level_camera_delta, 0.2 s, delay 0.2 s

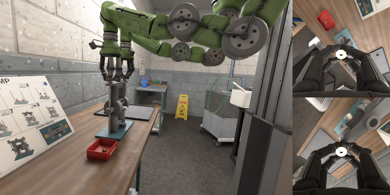R -118 42 827, 0 100 0, -82 0 -57, 2, tips 19 -9 145, 18 9 145, -18 9 146, -18 -7 145. L -153 42 640, 1 100 0, -70 0 71, 0, tips 19 6 145, 18 -9 146, -18 -9 145, -18 9 145. Base. Camera 318, 1 18 98, 100 -6 0

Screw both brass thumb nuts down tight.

R500499500500606500498t500506497i500491496m500491496r500509495 L500499500500606501501t499495498i500510495m500508497r500491496 B500500500
